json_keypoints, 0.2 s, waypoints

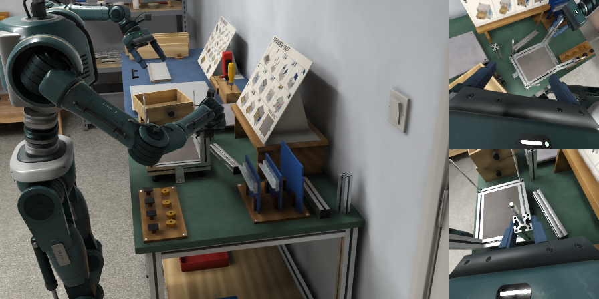R 484 42 976, 0 77 -64, 100 0 0, 30. L 353 321 1153, 49 -42 -76, -64 -77 1, 110. Base. Camera 239 -1580 1641, 17 90 -41, 98 -20 -2
{"right": {"points": [483.3, -49.7, 1053.2, 459.1, 42.5, 976.2, 508.6, 42.3, 976.3]}, "left": {"points": [293.4, 371.7, 1244.0, 311.0, 271.0, 1153.7, 394.4, 370.7, 1152.2]}, "base": [0.0, 0.0, 0.000]}

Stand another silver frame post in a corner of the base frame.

{"right": {"points": [483.3, -49.7, 1053.2, 473.9, 42.4, 976.2, 493.9, 42.4, 976.3]}, "left": {"points": [293.4, 371.8, 1244.0, 311.1, 271.0, 1153.7, 394.4, 370.7, 1152.2]}, "base": [-0.1, 0.0, 0.000]}
